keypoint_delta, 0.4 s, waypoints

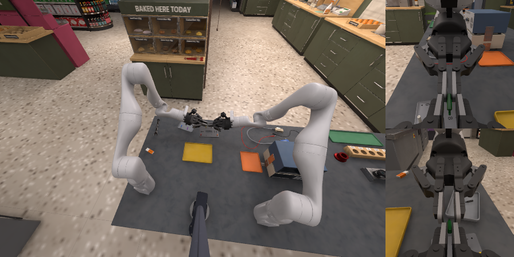R 132 701 591, -93 34 16, 17 0 99, 5. L 78 696 600, 95 28 -16, -17 0 -99, 14. Camera 820, 0 78 62, 100 0 0

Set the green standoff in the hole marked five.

R498487493511521515510519505 L481505510495516489499512529
